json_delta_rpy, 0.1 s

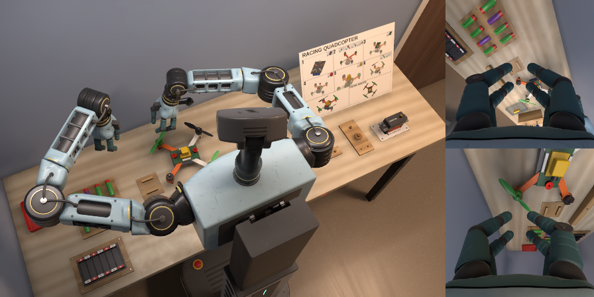R 475 97 171, 2 34 -94, -100 3 -1, 23, tips 19 -19 131, 19 19 131, -19 19 132, -19 -19 131. L 422 281 270, 0 0 -100, 86 -50 0, 22, tips 19 19 131, 19 -19 131, -19 -18 131, -19 19 131. Base. Camera -328 289 1477, 42 -23 -88, -44 -90 3

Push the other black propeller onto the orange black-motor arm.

{"right": {"position": {"x": -1.0, "y": -17.2, "z": 10.6}, "rotation": {"roll": 0.0, "pitch": -0.1, "yaw": -6.7}}}
